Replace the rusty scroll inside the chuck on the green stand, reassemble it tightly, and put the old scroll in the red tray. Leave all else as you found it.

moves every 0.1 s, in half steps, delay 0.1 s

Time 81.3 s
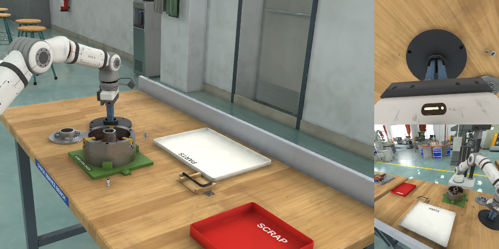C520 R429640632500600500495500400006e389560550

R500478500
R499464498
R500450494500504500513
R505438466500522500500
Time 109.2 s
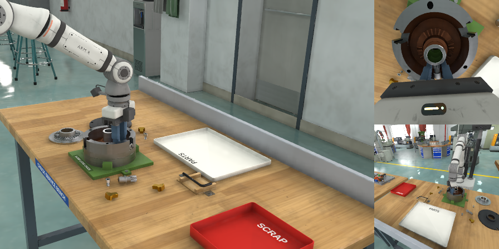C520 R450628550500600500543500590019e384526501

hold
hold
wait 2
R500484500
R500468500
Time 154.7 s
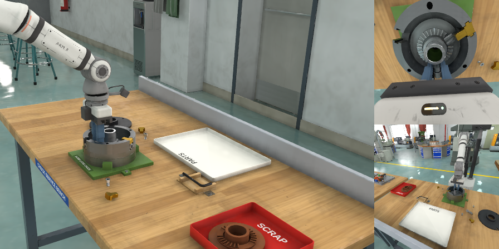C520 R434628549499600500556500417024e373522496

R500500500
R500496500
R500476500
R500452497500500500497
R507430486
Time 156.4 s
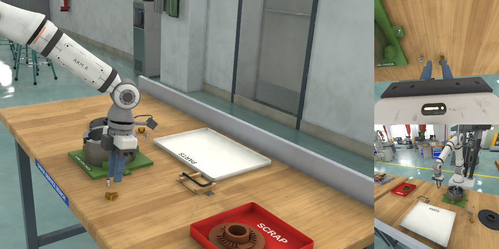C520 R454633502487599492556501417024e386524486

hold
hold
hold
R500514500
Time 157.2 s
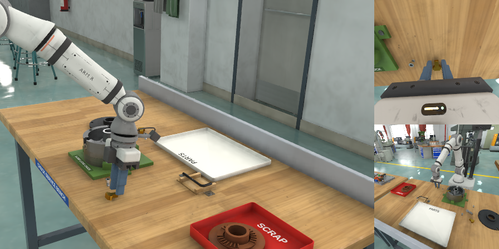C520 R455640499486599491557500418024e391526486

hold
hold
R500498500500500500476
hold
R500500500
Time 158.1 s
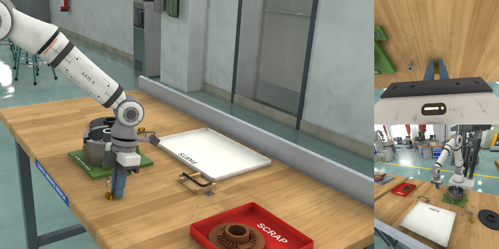C520 R455642499486599490557500418011e392527487

hold
R500478500
R497456505502500499500
R487434525502500496500
R476424548502500496500
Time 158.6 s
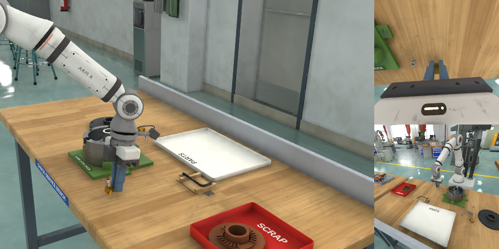C520 R455636500487599491557500418011e389526486

R467420571503502495500
R460426585506502495500
R456432592506500495500
R454442596506500495500
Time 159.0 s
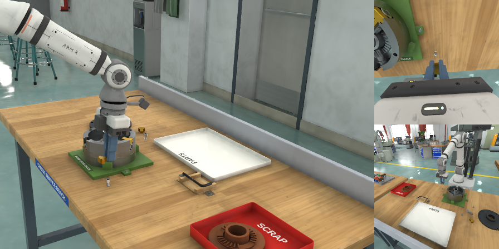C520 R447620515491599493557500418011e377521487

R451460602508500493500
R451482604508500493500
R452496603506500492500
R455508595505502493500
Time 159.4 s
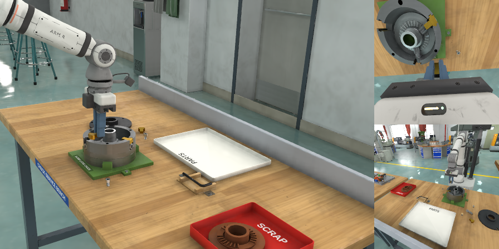C520 R437613536496600497557500418011e368520488

R469522565505502496500
R485532534
R496526511
hold
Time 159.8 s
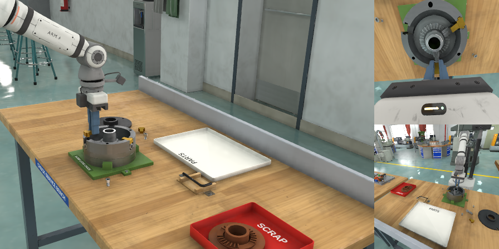C520 R431618547499600499556500417011e368520491

hold
hold
hold
R503500500500498500500
R503504500
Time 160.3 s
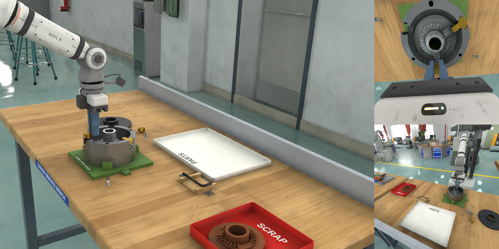C520 R431618548499600500556500417011e368520492

R502506499
R499510498
R500510500
hold
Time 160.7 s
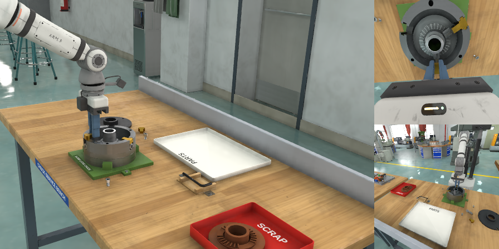C520 R431620547499600500557500418011e369520492

R500502500
hold
hold
R500504500
R500508500
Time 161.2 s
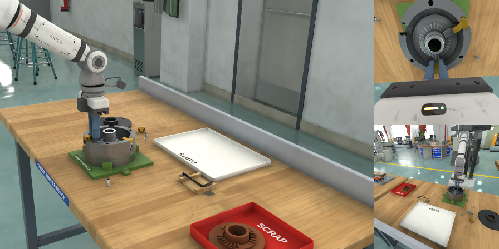C520 R432621548499600500557500418011e369521493

R500512500
R500510500500500500510
R500506500500500500508
hold
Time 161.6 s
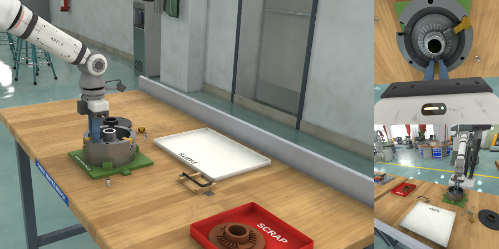C520 R432623548499600500557500418011e370521493

hold
hold
hold
R500498500
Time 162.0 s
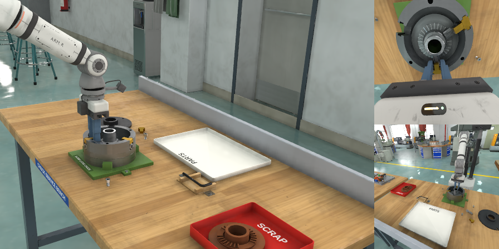C520 R432623548499600500557500418019e370521493

R500480500
R501462504500506500513
R508460527500534500500
R518470554500564503500
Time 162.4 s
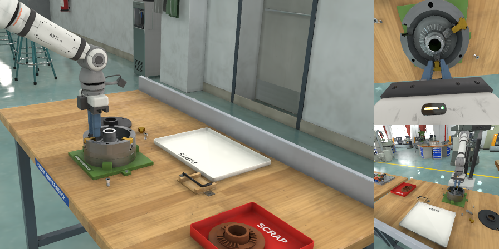C520 R432618548499600500553500415019e369521492

R525484574500584503500
R527492580500594503500
R527496583500596503500
R529500581501596502500
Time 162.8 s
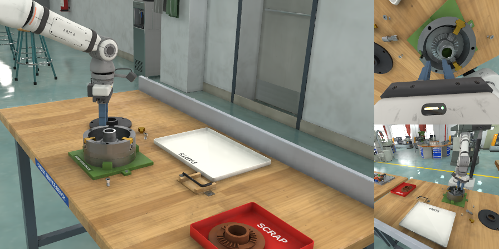C520 R437615564497600500495500400032e375523500

R529508581503596503500
R527520583504598502500
R529542581504596502500
R527560580504594502500
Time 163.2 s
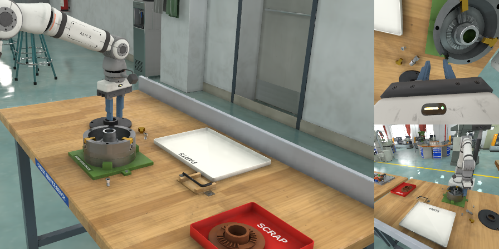C520 R442618581496600503432500427032e384530512

R526570573504588502500
R524570567503578500500
R518556554503562500500
R513538536503544500500
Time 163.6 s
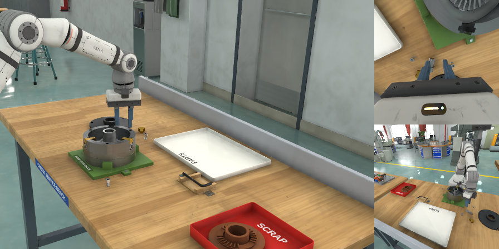C520 R447632596498600506402500478032e392539524

R507518517502522499500
hold
hold
hold
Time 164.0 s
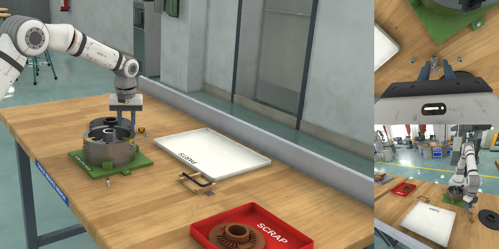C520 R449635599499600507400500492032e394543528

hold
R504512502500504500500
R508526501
R508534501500504500500
R503530500
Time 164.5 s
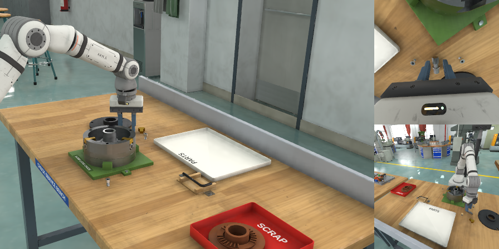C520 R450638600500600507400500494032e395544529

R500518500
hold
hold
R499498498500500500468
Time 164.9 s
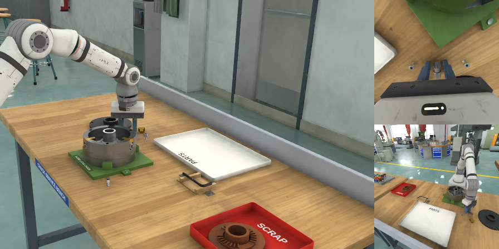C520 R450642600500600507400500495032e396545530

hold
hold
hold
hold
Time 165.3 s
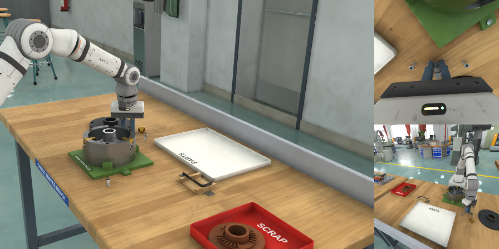C520 R450642599500600507400500495017e396545530

hold
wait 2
R500480500
R499456496
R494430481
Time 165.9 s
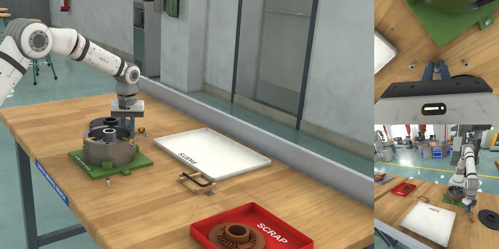C520 R450639599500600507400500495017e396545530

R490414464498498501500
R487406445497498500500
R482410431494500500500
R476430415494500500500
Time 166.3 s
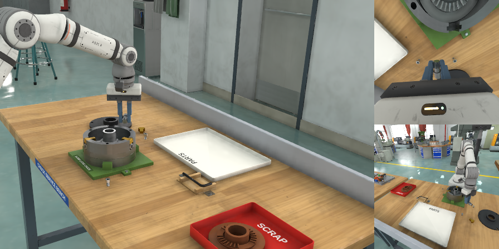C520 R448622591500600506400500494017e391537522

R473452402493498501500
R471478397493498501500
R472498405493498501500
R482520434
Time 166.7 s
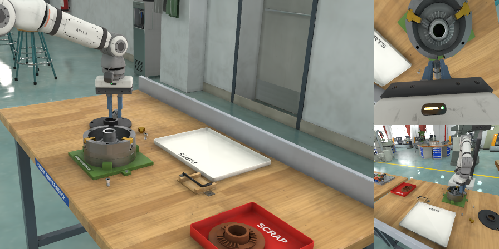C520 R442614571500600502400500493017e381528508

R492530467
R498524489
hold
hold
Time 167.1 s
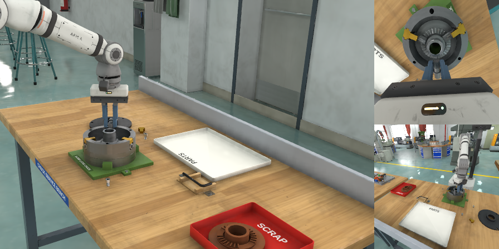C520 R441618564499600500400499492017e379525504

hold
R500502500
R500506500497498500500
R500510500
R500512500
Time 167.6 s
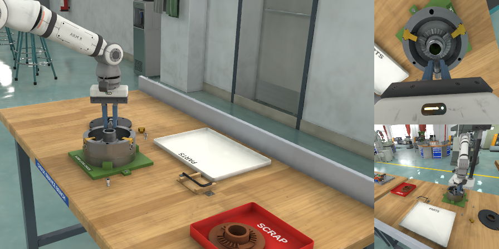C520 R441619564500600499400500492017e379525504

R502514499
R500514500
hold
hold
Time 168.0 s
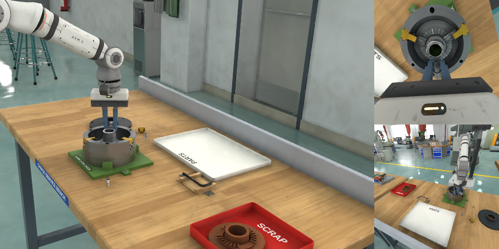C520 R441622564500600499400499492017e380526505

hold
hold
R500512500
R500524500
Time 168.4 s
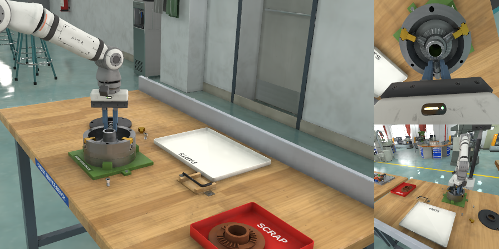C520 R441622564500600499400500492017e380526505

R500530500
R500526500500500500510
R499514498
R500504500
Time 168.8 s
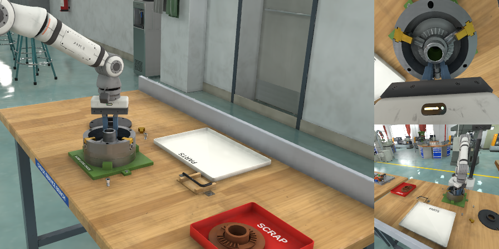C520 R441628564499600499400499492021e382527506

hold
R500496500
R500478500
R500456500502500499497
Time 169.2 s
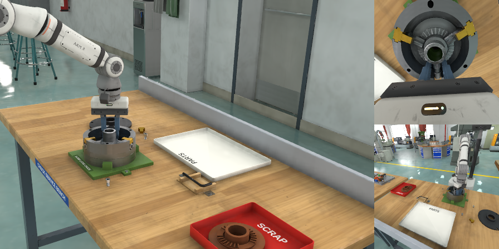C520 R441628564499600499400499492027e382527506

R505432509503500500500
R511422525
R524452561506500500500
R538498595508500501500
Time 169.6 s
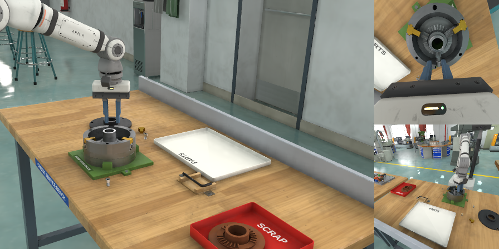C520 R442614568500600501400500492024e380526505

R545536609510500502500
R547550608511500501500
R543556603513502499500
R541562602513502499500
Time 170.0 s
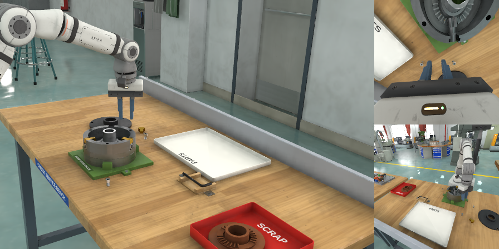C520 R451620589499600508400500492024e390535518

R539562596510500499500
R537556587510500499500
R528544568508500501500
R519530549506500500500
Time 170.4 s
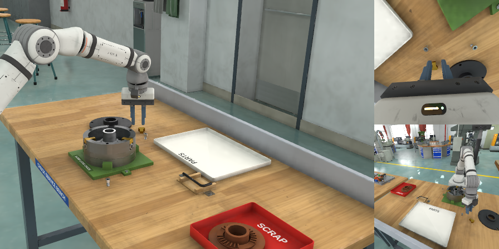C520 R459632609499599514400500492024e400549531

R510516526504500499500
hold
hold
hold
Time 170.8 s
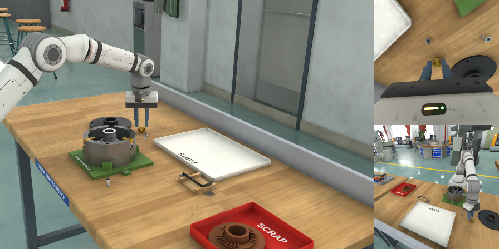C520 R461635613499599516400500492024e403555535

R500512500500498500500
R499526498
R499534498500496500500
R499530498
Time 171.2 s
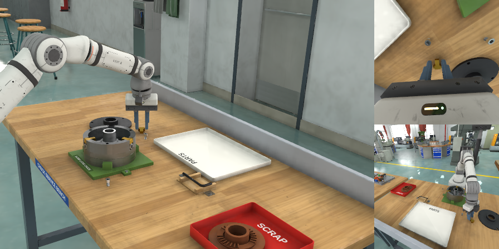C520 R461639613499599516400500491024e403555536

R500518500500498500500
hold
hold
R500498500500500500476
hold
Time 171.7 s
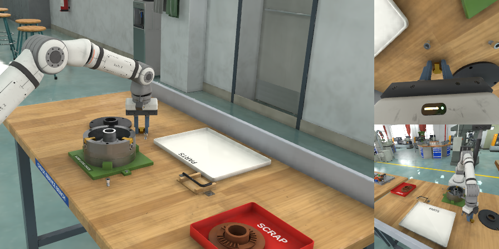C520 R461642613498599516401500490024e404556536

hold
hold
hold
hold
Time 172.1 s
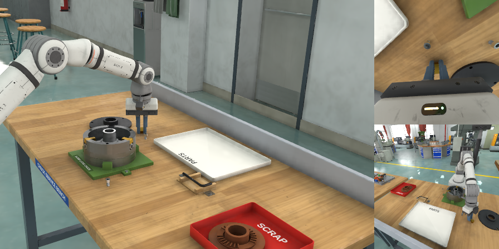C520 R461642613498599516401500490011e404556536

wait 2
R499480498
R498458494
R489438475497500500500
R479430455494500500500
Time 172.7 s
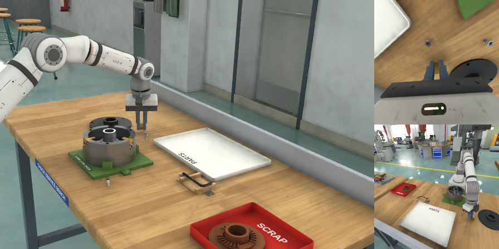C520 R460637612498599516401500490011e403555535

R469428434494502500500
R463432418492502499500
R461436410490502501500
R459440408490502501500
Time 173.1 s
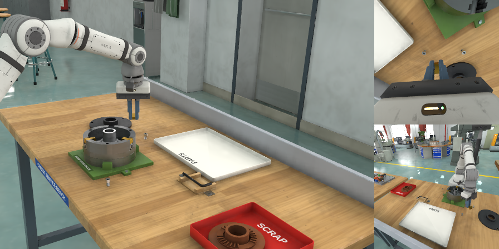C520 R454622598499599511400500491011e395542526

R458452404489502499500
R454468399489502499500
R455488403489500499500
R460504412490500501500
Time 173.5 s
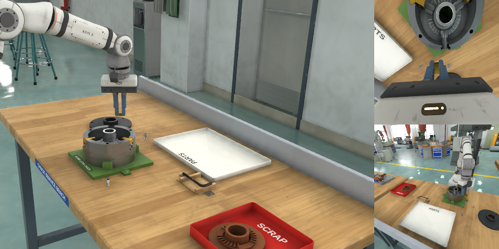C520 R445614578500600505400500492011e385530512

R476522442493502501500
R488530471496502501500
R495522491
R499508498
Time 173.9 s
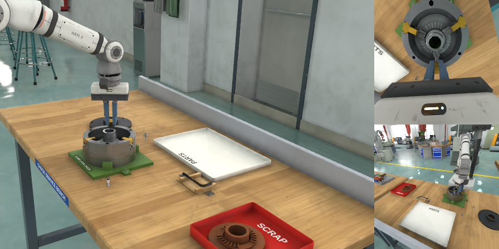C520 R441618567499600500400499493011e379526505

hold
hold
R500500500
R500502497
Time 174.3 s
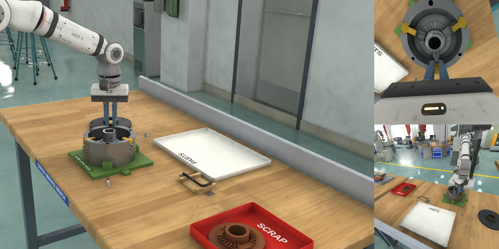C520 R441618567499600500400499493011e380526505

R502504499
R500506500
R500508500
R499510498
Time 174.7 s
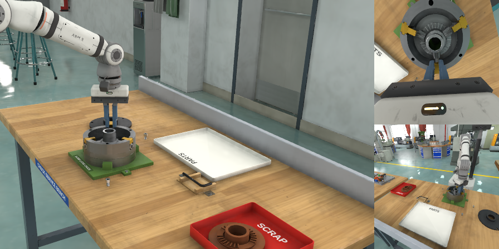C520 R441619567500600500400500493011e380526505

hold
hold
hold
hold
R500504500
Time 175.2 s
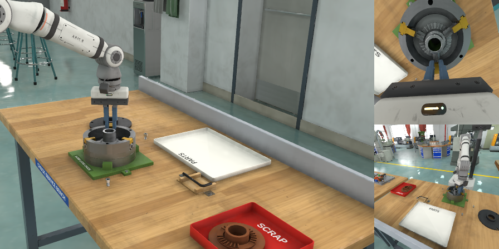C520 R441621567499600500400500493011e380526506

R500510500
R500512500
R500510500500500500510
R500506500500500500508
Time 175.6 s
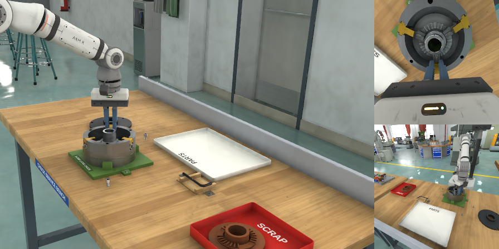C520 R441622567499600500400499493011e381527506

hold
hold
R500496500
R498476501
